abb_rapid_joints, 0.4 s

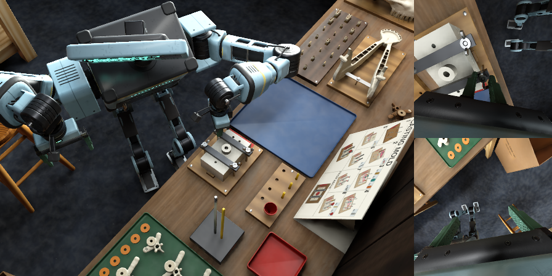R joints 30 131 35 109 138 -97 38, 380 -322 279, 0 0 -100, 0 -100 0, 110. L joints 135 41 -80 124 106 -100 -18, 407 154 105, 0 0 -100, -98 22 0, 26. Torso joints 284. Base. Camera 1021 -187 1201, -47 22 -85, 45 89 -1
T_ROB_R: MoveAbsJ [29.5,130.9,35.4,109.4,137.8,-97.1,37.9], vmax, fine, tool0;
T_ROB_R: g_MoveTo 110.0;
T_ROB_L: MoveAbsJ [134.9,41.5,-79.7,123.6,106.1,-99.9,-18.4], vmax, fine, tool0;
T_ROB_L: g_MoveTo 25.8;
Set_torso [284.0];
Set_base [0.0,0.0,0.0];

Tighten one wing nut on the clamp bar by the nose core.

T_ROB_L: MoveAbsJ [136.1,41.2,-78.7,122.7,107.7,-101.1,-18.4], vmax, fine, tool0;
Set_base [-0.1,0.1,0.0];
